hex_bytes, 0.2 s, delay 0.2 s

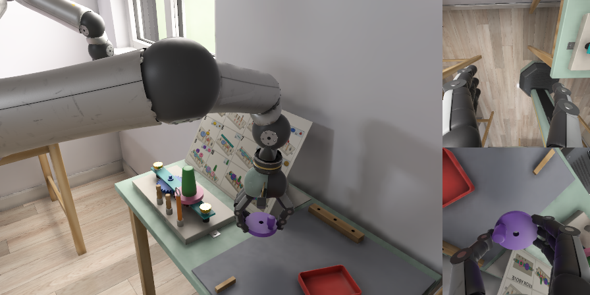R 89 523 615, -4 100 1, -99 -4 14, 67, tips 0 -43 145, 23 33 146, 0 42 146, -23 35 146. L -377 463 1082, 0 100 0, 51 0 -86, 126, tips 0 76 145, 23 -74 147, 0 -74 147, -23 -74 147. Base. Camera 1422, 0 47 88, 100 1 0

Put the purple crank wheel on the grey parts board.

7F57F693C800800800961800800800800800800800800800800800800800800800800800800000800800800800800800800800800800800800800800800
